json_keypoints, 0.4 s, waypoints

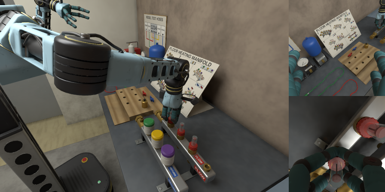R 405 -504 107, 0 1 -100, -94 -33 0, 0, tips 19 -4 129, 19 6 130, -19 6 130, -19 -5 131. L 398 155 449, 54 -72 -44, -84 -49 -24, 112, tips 19 66 131, 19 -66 131, -19 -66 131, -19 66 131. Base. Camera 24 -773 514, 56 63 -54, 73 -68 -4
{"right": {"points": [405.3, -505.2, 227.2, 414.9, -500.9, 107.3, 396.0, -507.5, 107.2], "thumb": [19.3, -4.4, 129.2], "index": [18.6, 5.7, 130.2], "middle": [-18.6, 5.6, 130.1], "ring": [-18.6, -4.8, 130.8]}, "left": {"points": [332.8, 241.0, 501.1, 342.8, 122.6, 433.3, 453.2, 187.3, 464.5], "thumb": [18.6, 66.1, 131.0], "index": [18.6, -66.2, 131.0], "middle": [-18.6, -66.2, 131.0], "ring": [-18.6, 66.1, 131.0]}, "base": [0.0, 0.0, 0.000]}

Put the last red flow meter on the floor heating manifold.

{"right": {"points": [405.5, -505.0, 226.3, 418.0, -489.2, 106.3, 392.6, -519.7, 106.2], "thumb": [18.3, -17.7, 131.2], "index": [18.6, 17.2, 131.3], "middle": [-18.6, 17.5, 131.3], "ring": [-18.6, -18.8, 131.1]}, "left": {"points": [333.0, 240.8, 501.0, 343.0, 122.4, 433.2, 453.4, 187.0, 464.4]}}
